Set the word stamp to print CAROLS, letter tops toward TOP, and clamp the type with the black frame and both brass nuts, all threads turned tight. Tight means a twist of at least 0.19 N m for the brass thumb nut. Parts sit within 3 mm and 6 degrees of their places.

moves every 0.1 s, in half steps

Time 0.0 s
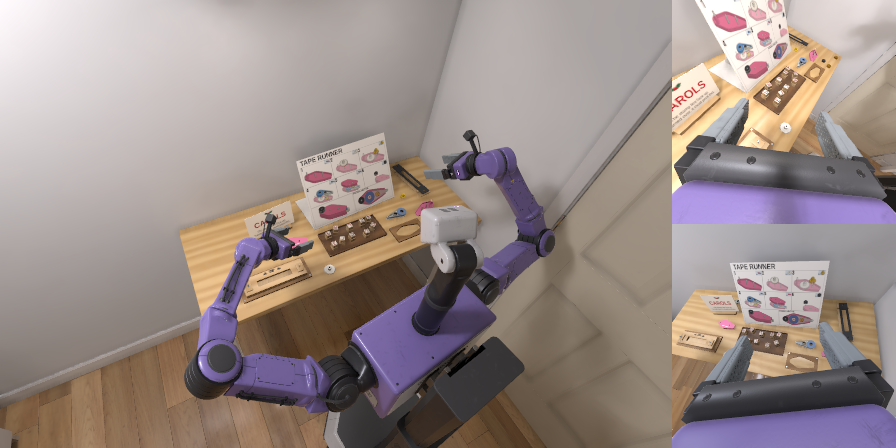C549 R589683470444558559571497570094e670716419 L479723426557549566579491439094e445678308

hold
R500494500 L500494500
R500482500e500482500 L500482500e500482500
R500462500e500462500 L500462500e500464500
R500444500e500444500 L500444500e502446499
R499434498e499436503 L499434498e502440499
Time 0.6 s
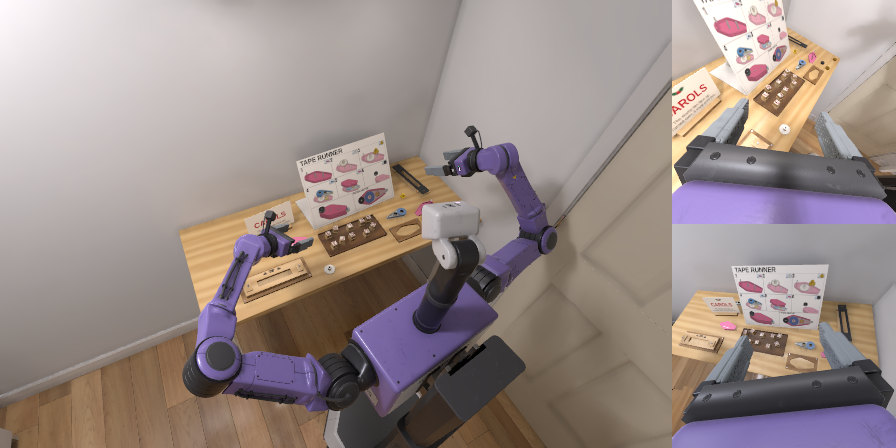C549 R589678470444558559571497570094e670711420 L479718427557549566579491439094e445674308

R499434498e499436503 L499434498e502438499
R500436500e498438501 L500436500e502440499
R500444500e500444500 L500444500e500444500
R500458500e501456497 L500458500e496450501
hold
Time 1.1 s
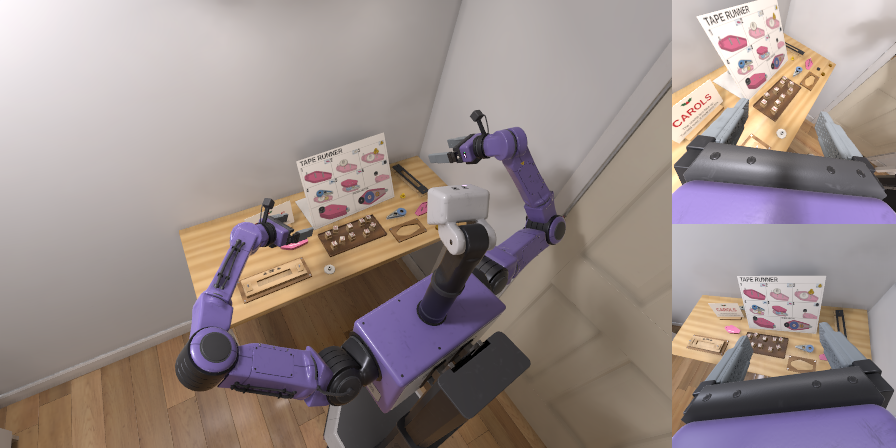C549 R589666470444558559571497570094e670699420 L479706426557549566579491439094e445662308

hold
hold
hold
R500500500500500500460 L485494500499500503500
R500500500500500500460 L466492498495500506500
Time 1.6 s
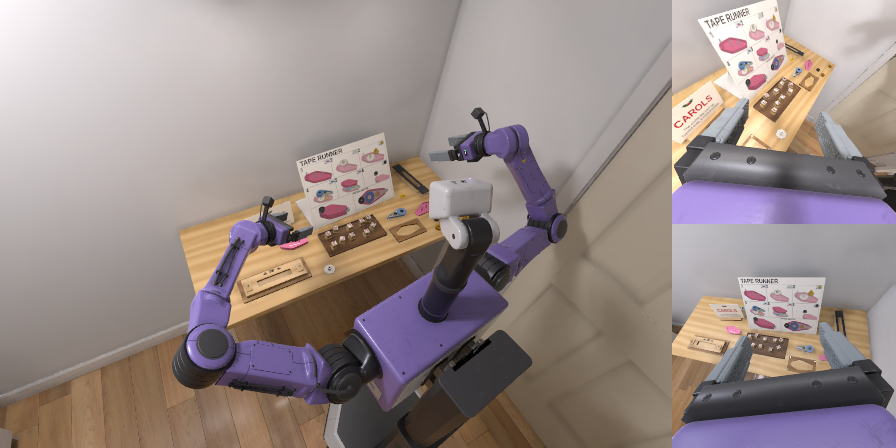C549 R589665470444558559571497570084e670698420 L479705426557549566579491439094e445660308

R500500500500500500460 L429494495490498514500
R500500500500500500480 L393496494485496519500
L366502494483496524500
L351502492479496527500
L344506490480494529500e508488533
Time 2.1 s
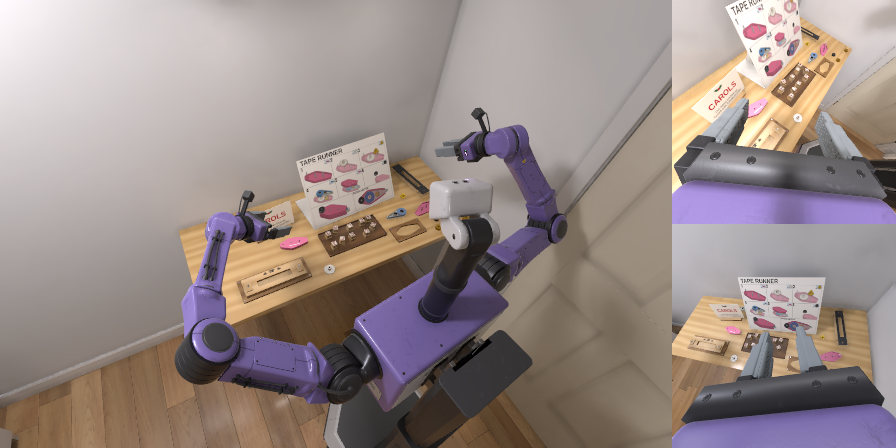C549 R589665470444558559571497570034e670698419 L459704425549561562580496441094e447657310

L341506487478494530500e506492540
L342506483478494530500e502498541
L343506474478494530500
L346506463478494530500
L348506451478494530500
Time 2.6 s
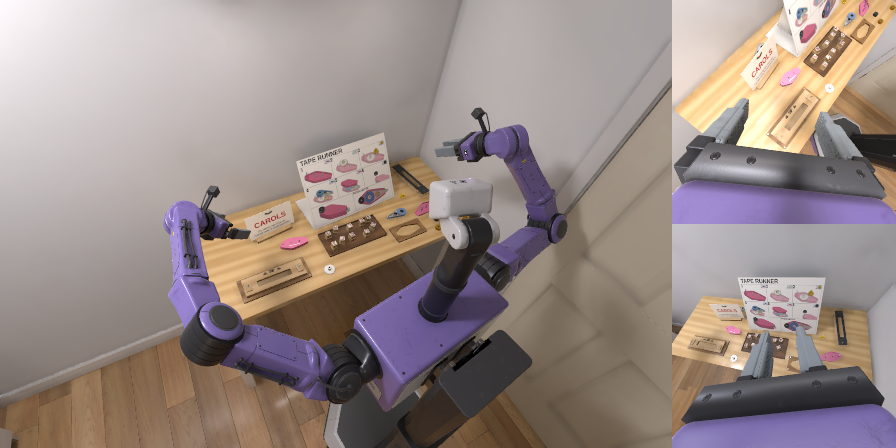C549 R589665470444558559571497570034e670698419 L428705421533578553583503444094e447656317

L354504435478494530500
L362504420479496532500
L376504400479496532500e497504482
L390504384479496532500
L411504369480494529500
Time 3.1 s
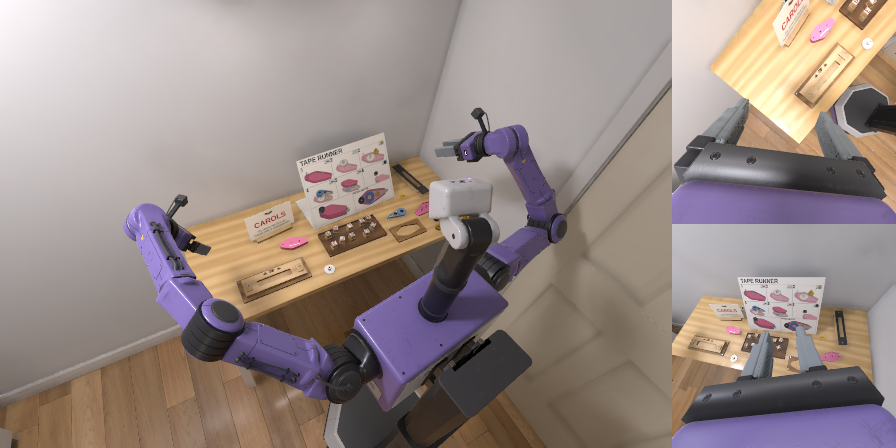C549 R589665471444558559571497570034e670698419 L401706405515589542583512445094e447657318

L428502359480494529500
L451502350480494529500
L469504348477496528500e519492387
L488506368480498523500e488556369
L496504388483498520500e456628373
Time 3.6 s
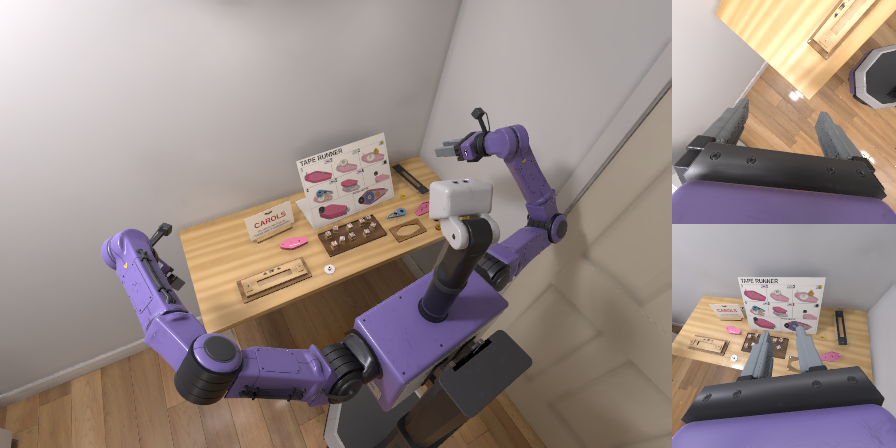C549 R589665470444558559571497570034e670698420 L391707377496595530581521446094e449656298

L498502406487498519500e448664395
L495498403488496521500e458676419
L499498385484494524500
L507498370483494526500
L510500371483494526500
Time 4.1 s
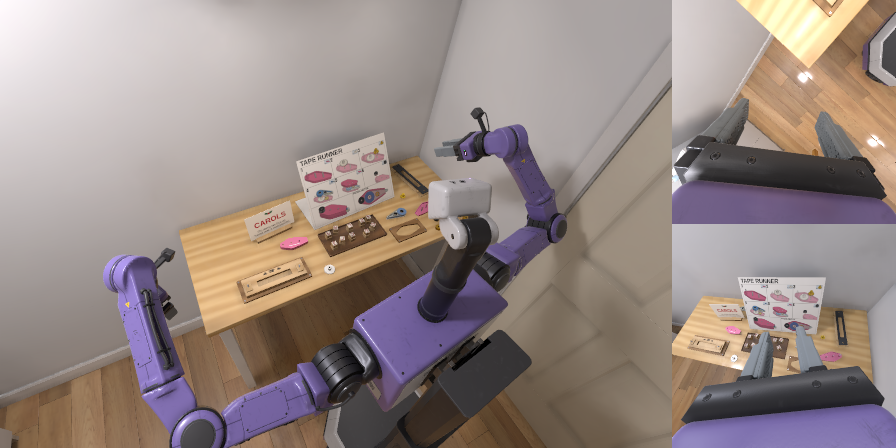C549 R589665470444558559571497570034e670698420 L392707356482596521579527445094e442690280

L510502384484494524500e514614466
L508510393484494522500e526584462
L508526393482494522500e539572450
L510540392482494522500e551570442
L508548413485496519500e549560449
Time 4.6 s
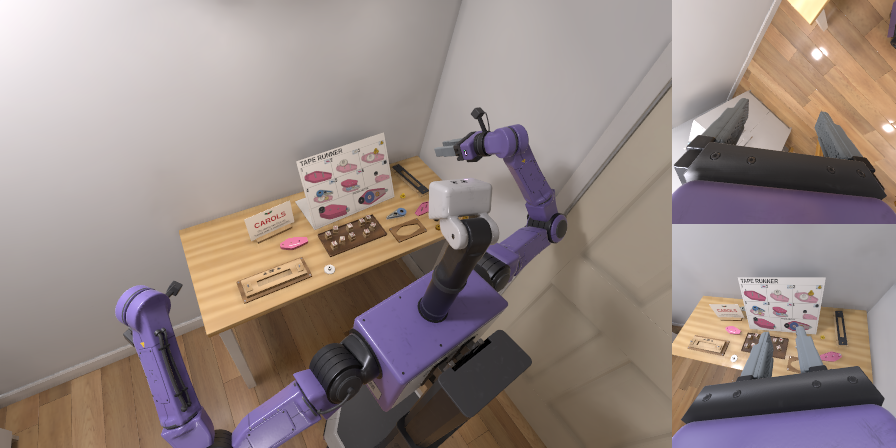C549 R589665471444558559571497570034e670698420 L394710334466593511576534444094e447710271

L505546442488496514500e540540460
L502532472492498509500
hold
hold
hold
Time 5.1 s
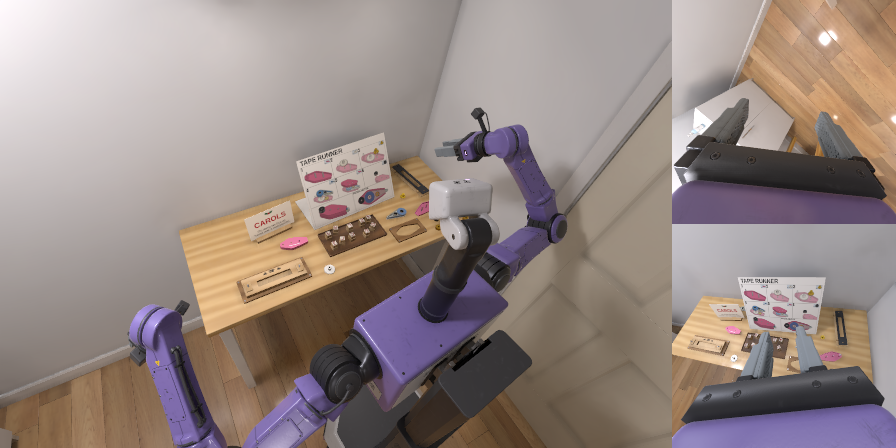C549 R589665470444558559571497570034e670698420 L394716327460591506574536444094e452716266

hold
hold
hold
B505500504
B516500514
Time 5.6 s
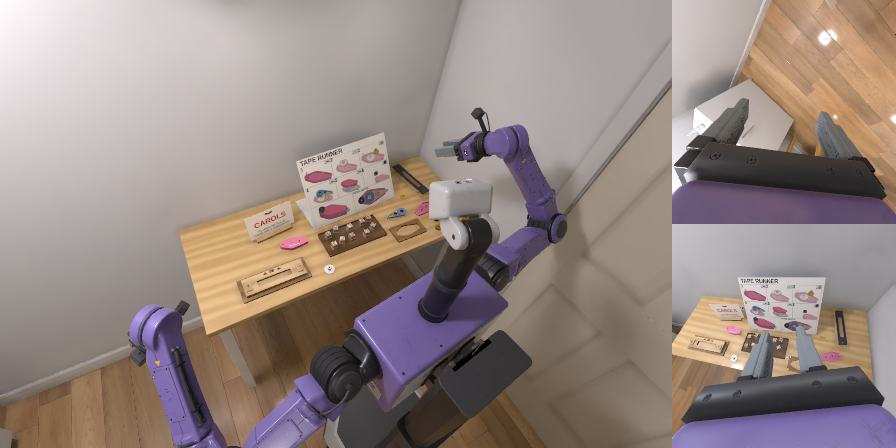C549 R589665470444558559571497570034e670698420 L394716327460591506574536444094e452716267

B532501527
R490502509 L494504506 B546502539
L492506507 B556502547
B561503550
R496500499 B560503550
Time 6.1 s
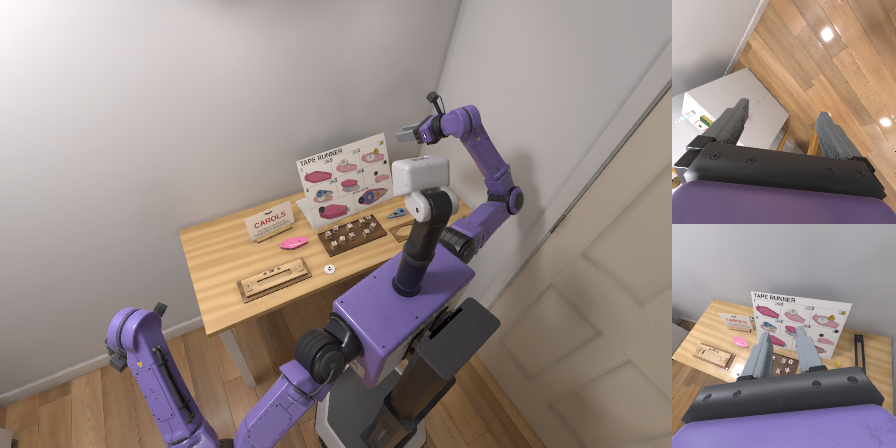C549 R556665491437558551561497579034e643698452 L382716322459591500581536454094e448716270

B553502545
B541501534
B527501522
R509496495
R513496494 L506496498
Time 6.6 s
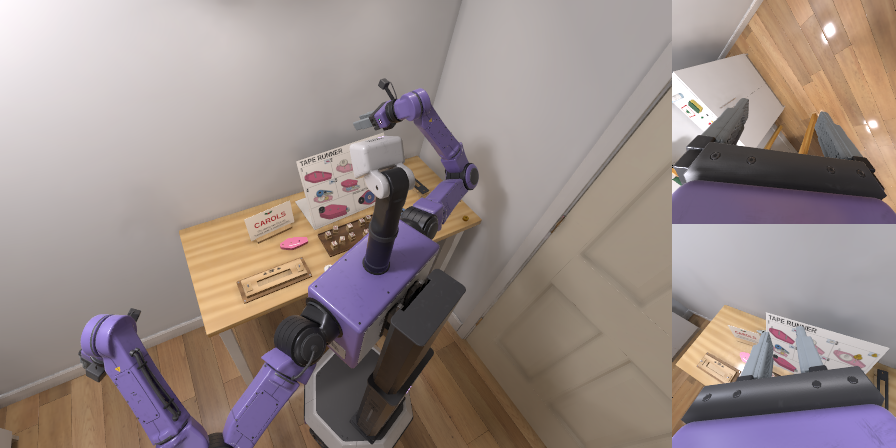C549 R526666504432558544552497585034e619698474 L373717317460592495586536463094e445716272

hold
hold
hold
hold
hold
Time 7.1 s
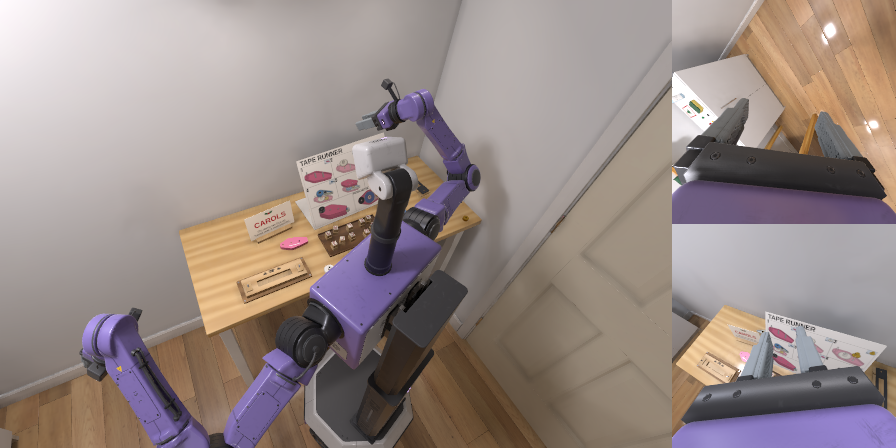C549 R528665504432558544552497585034e619698474 L374716318460591496586536463094e445716273

hold
hold
hold
hold
hold
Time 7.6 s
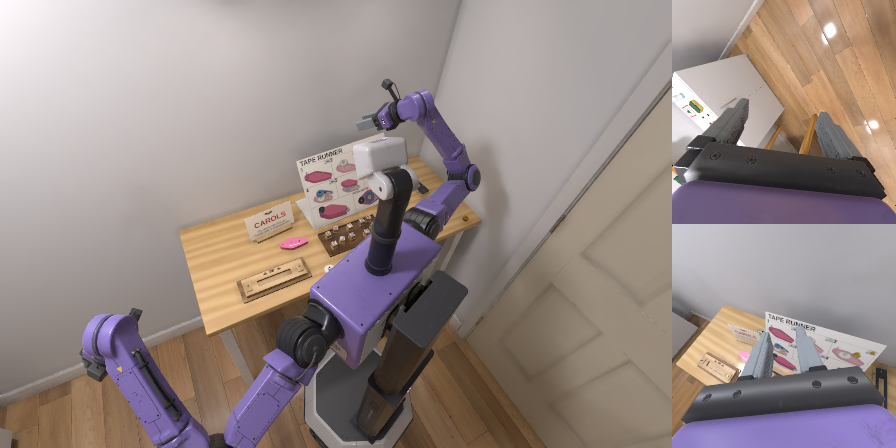C549 R529665503432558544552497585034e619698474 L374716317460591496586536463094e445716272

R503496501
R509490503501502502500
R516482510501504502500
R524474517499506503500
R534464523499510504500
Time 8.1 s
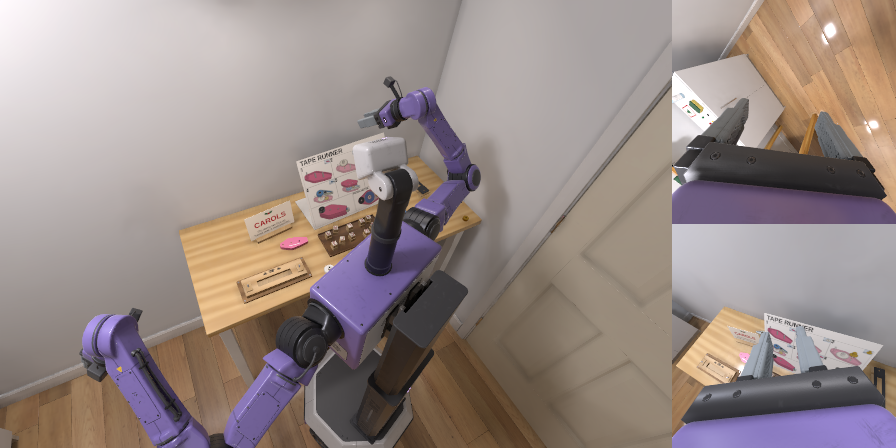C549 R530663504432557545554497584034e619697474 L374716317460591496586536463094e445716272

R546454525498512507500
R557444528498514507500
R568436529497514509500
R582430533494518514500
R597426536491522524500
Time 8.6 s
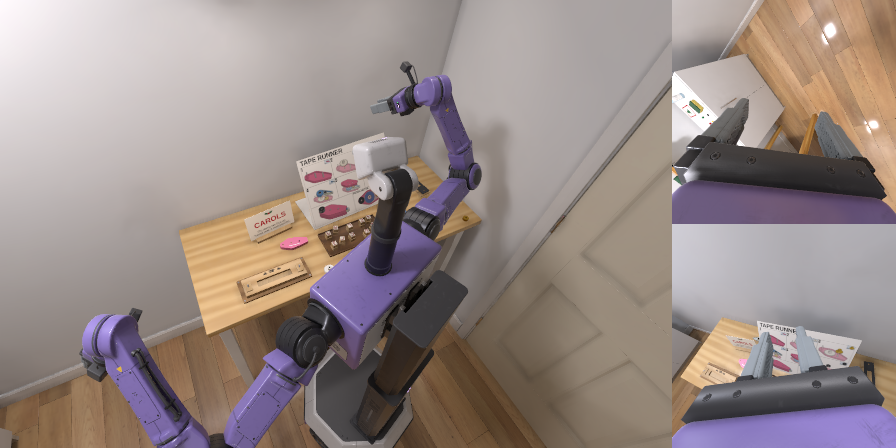C549 R542652510433555550561502579034e619695473 L374716317460591496586536463094e445716272

R616422543487528538500e502508499
R633424548482530550500e495520506 Le500500500
R646430551476532558500e494526506
R654442550472530563500e489528512
R658456549467526567500e487528512
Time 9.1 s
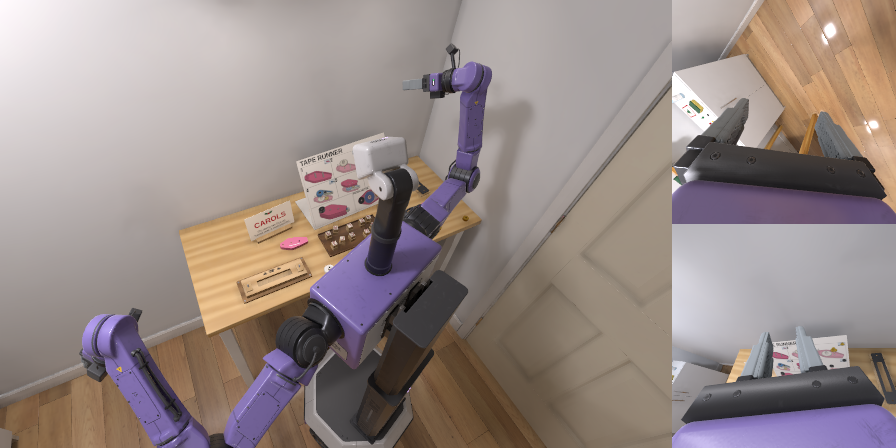C549 R568637519428539558569533564034e619698474 L374716317460591496586536463094e445715272

R658470549464522572500e483528514
R652484549461516575500e475524520
R641500550457510576500e471520522
R624512549454502575500e466512525
R606520551453494576500e462506527
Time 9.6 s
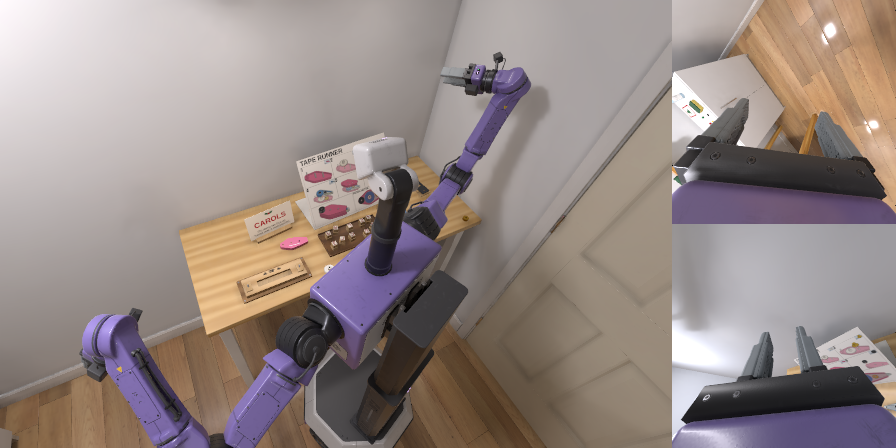C549 R598634528420516558546578542034e614702477 L374716317460591496586536463094e445716272

R585524549456486573500e460500527
R567518548484490557500e444500534
R556506545535510531500e418504545
R552494540576538503500e397502551
R557488535596562486500e378494551
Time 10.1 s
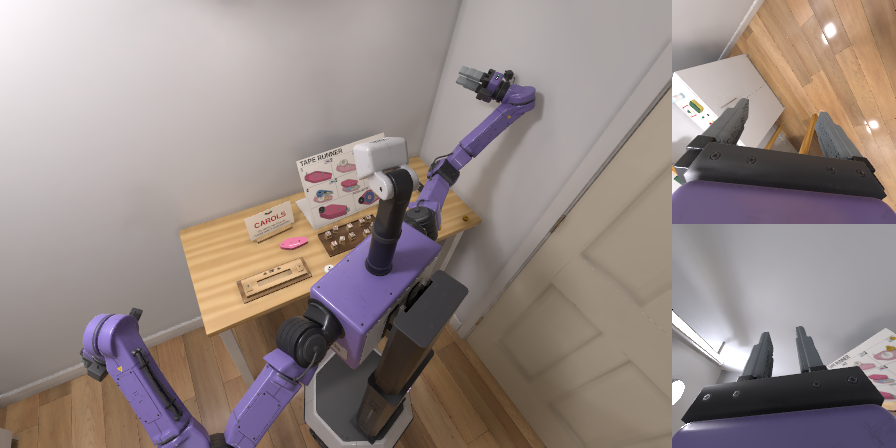C549 R613637538418487556516588544034e602703485 L374716317459591496586536463094e445716272

R563496528593578477500e371482545
R568510523580584475500e367468536
R565528519563586474500e367454525 Le500498500
R558546519546582473500e372442513
R543562518531578471500e379434502
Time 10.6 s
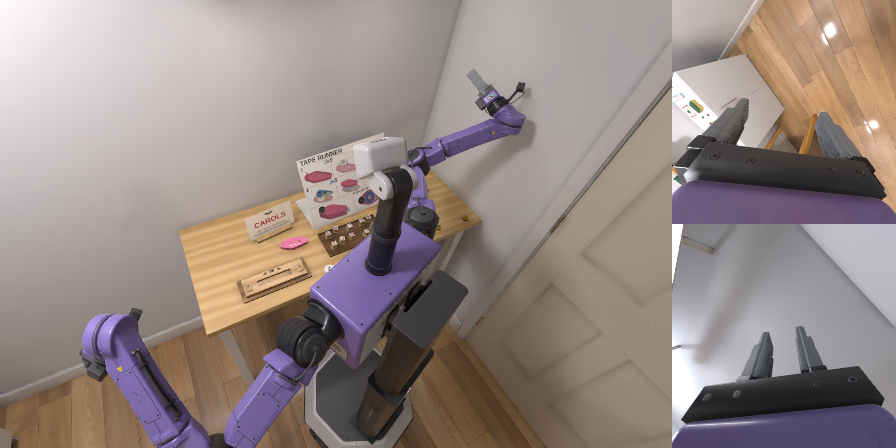C549 R625639542451460578559551563034e577697491 L374716317459591496586536463094e445716272

R528574516516570472500e388422491
R509582514504560472500e393418481
R492588513493550471500e406418473
R474590512486540469500e416420466
R461588508482530468500e429424461
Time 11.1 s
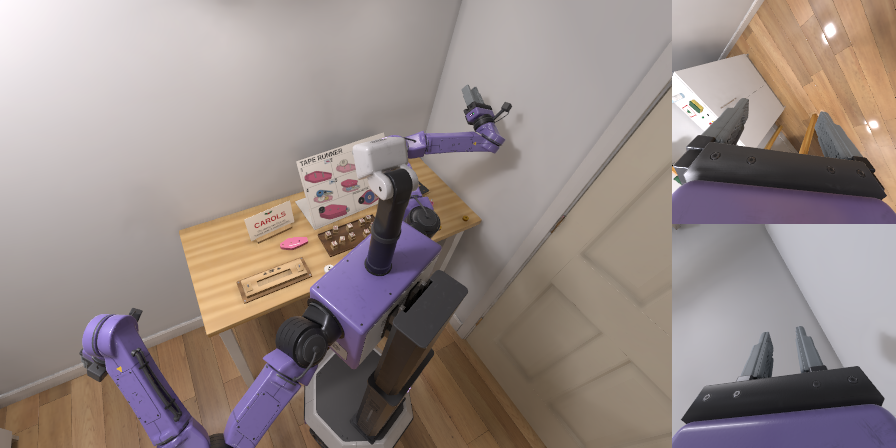C549 R627655545478463590588533535034e556682488 L374716317460591496586536463094e445716272

R451584505481520466500e437426459
R444576501480514469500e447434458
R441566500482508470500e455440457
R442556497483502474500e463450461
R446548496486500475500e470458465
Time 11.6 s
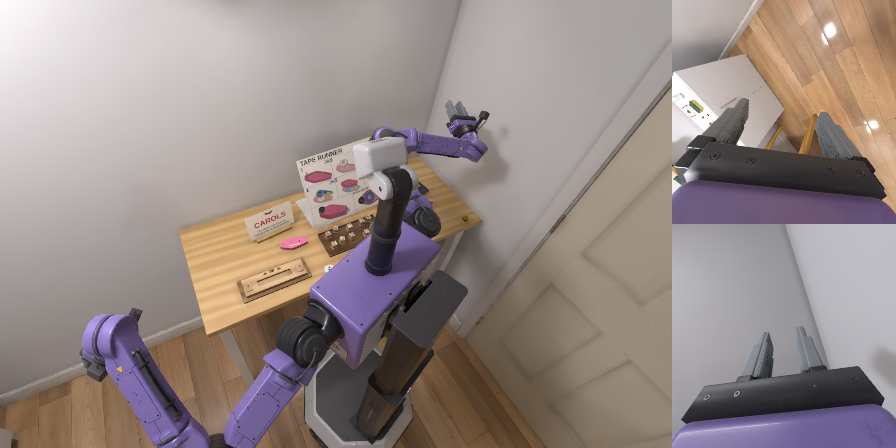C549 R617670546482478596596517522034e545668480 L374716317460591496586536463094e445716272

R456538493487498479500e478466471
R465528494491498484500e485474478
R475518495493498490500e491484484
R487510498496498495500e495492491
hold
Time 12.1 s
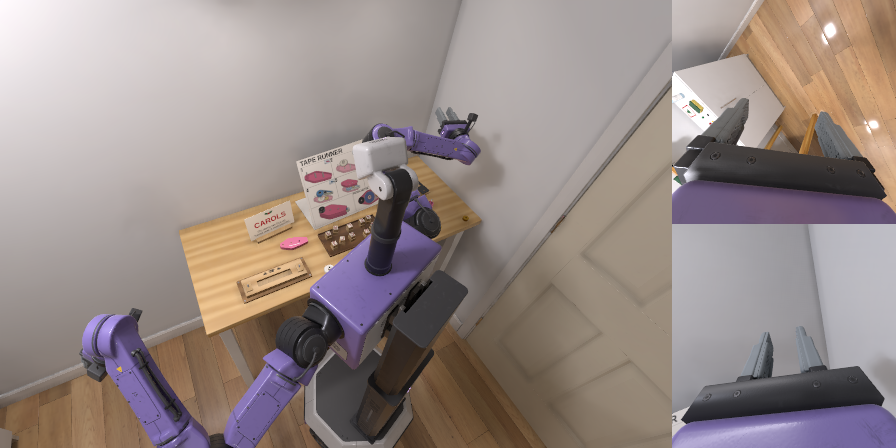C549 R610676545480486597597508522034e541663475 L374716317460591496586536463094e445716272

hold
R500500500
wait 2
Re503490497
Re515462483
Re529432466
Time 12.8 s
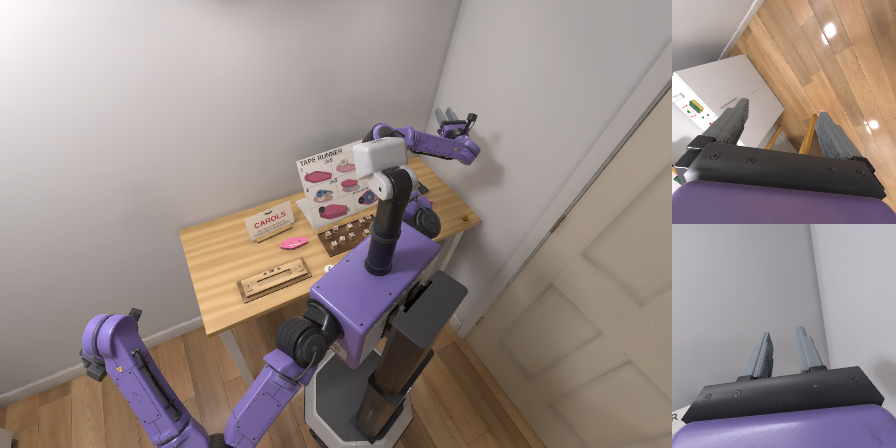C549 R610676545479486597597508522034e542662474 L374716317460591496586536463094e445715272

Re544412453
Re554408445
Re561412439
Re566418437
Re571426434
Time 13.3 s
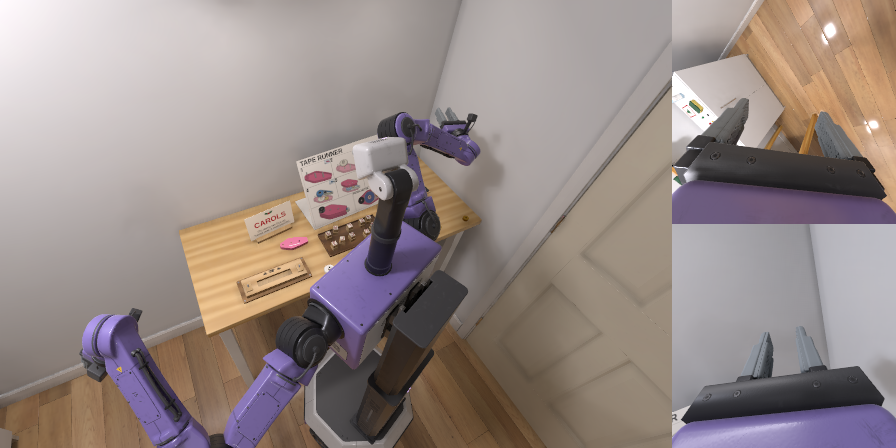C549 R610676545479486597597508522034e552645464 L374716317460591496586536463094e445716272

Re577434432
R500500500e581442431
R492506500496500501500
R481514500490500503500e498488482
R458532501479500507500e440512504
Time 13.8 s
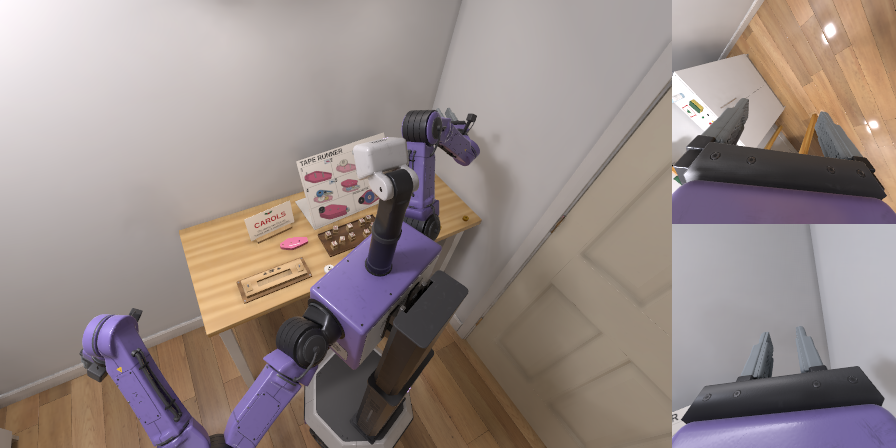C549 R609677545480487597597509522034e564635453 L374716317459591496586536463094e445715272

R436548503470502512500e408520502
R415562504461504515500
R404572501457506516500
R401576498455508516500
R400580496454512519500e412514448
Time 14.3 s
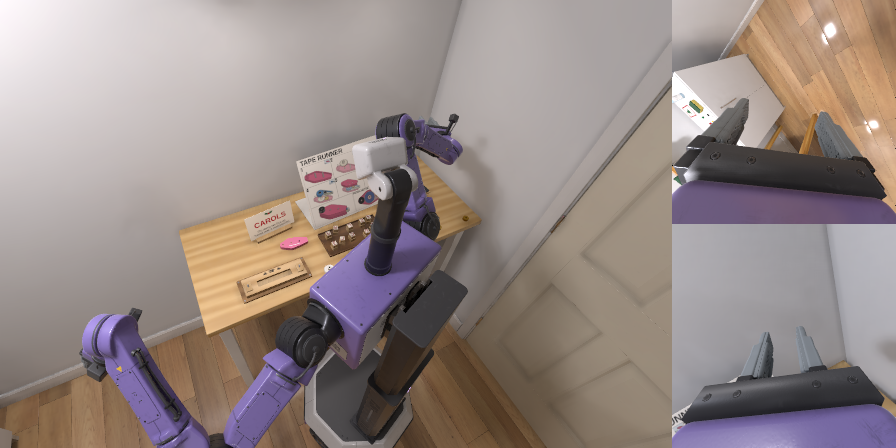C549 R593688545482509598596522515034e545639451 L374716317460591496586536463094e445716272

R401582491454514519500e424510440
R402582487453516517500e433510435
R405582477453516517500
R407584471454518514500e462502432
R409584464454520514500e497482430
